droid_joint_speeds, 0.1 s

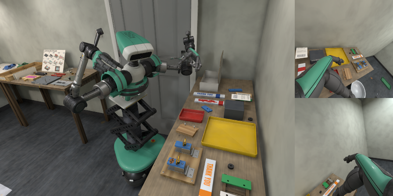R joints 56 85 27 115 72 -90 82, 439 -422 477, 77 34 -54, 54 -79 28, 96, tips 15 -12 123, 23 106 124, 6 106 125, -10 40 66, -21 39 60. L joints 85 40 -24 113 83 -90 88, 506 73 335, -8 -83 -55, -97 -5 22, 96, tips 15 12 123, 23 -106 124, 6 -106 125, -10 -40 66, -21 -39 60. Torso joints 137. Base. Camera 1035 -890 711, -60 64 -47, 76 64 -10

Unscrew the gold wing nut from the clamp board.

[0.01, -0.04, 0.04, 0.01, -0.01, -0.05, -0.02, 0.00, 0.000, 0.000, 0.000, 0.000, 0.000, 0.000, 0.000, 0.000, 0.000, 0.000, 0.000, 0.000, 0.000, 0.000, 0.000, 0.01, 0.00, 0.00, 0.03, 0.00, -0.01, 0.03, 0.00, 0.000, 0.000, 0.000, 0.000, 0.000, 0.000, 0.000, 0.000, 0.000, 0.000, 0.000, 0.000, 0.000, 0.000, 0.000, 0.000, 0.158, -0.193, -0.23]
